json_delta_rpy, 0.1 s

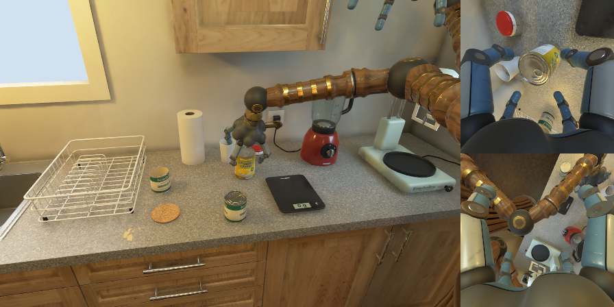R 343 -208 628, 3 38 -92, 40 -85 -34, 195, tips 0 -110 179, 109 0 179, 0 109 179, -109 0 179. L 735 -109 132, 34 -31 -89, -94 -9 -33, 126, tips 0 73 179, 73 0 179, 0 -73 179, -73 0 179. Camera 229 686 639, 51 -71 -48, -81 -59 0

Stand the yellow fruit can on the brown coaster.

{"right": {"position": {"x": -0.1, "y": 0.0, "z": 0.0}}, "left": {"position": {"x": 2.6, "y": -3.8, "z": -4.1}, "rotation": {"roll": -0.4, "pitch": 0.1, "yaw": 0.3}}}
